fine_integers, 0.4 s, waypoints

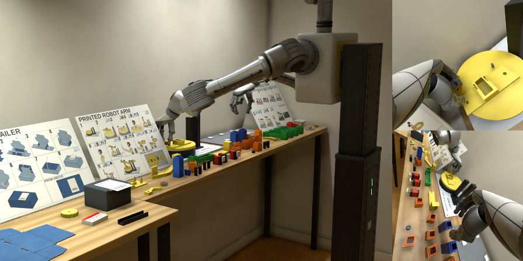R 527 -156 192, 0 0 -100, 67 75 0, 43, tips 14 21 134, 26 80 135, 7 80 135, -11 43 71. L 701 242 86, -1 2 -100, -99 11 1, 26, tips 15 -29 134, 25 -72 135, 7 -72 136, -11 -43 72. Base. Camera -759 2057 604, 57 -80 -20, -82 -58 0
52703,-15611,19165,-11207,-29323,35,4289,1368,2091,13431,2572,7977,13496,725,8023,13533,-1068,4339,7130,70123,24184,8615,-20927,23316,326,2644,1507,-2914,13380,2507,-7198,13502,684,-7157,13571,-1063,-4334,7180,0,0,0

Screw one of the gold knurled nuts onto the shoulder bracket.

52757,-15628,19163,-11208,-29323,34,4301,1353,2102,13430,2577,7991,13499,712,8108,13505,-1066,4337,7138,70198,24391,8862,-14034,28101,-4,2139,1606,-3309,13380,2510,-7320,13504,686,-7020,13468,-1065,-4331,7187,-1,-4,2
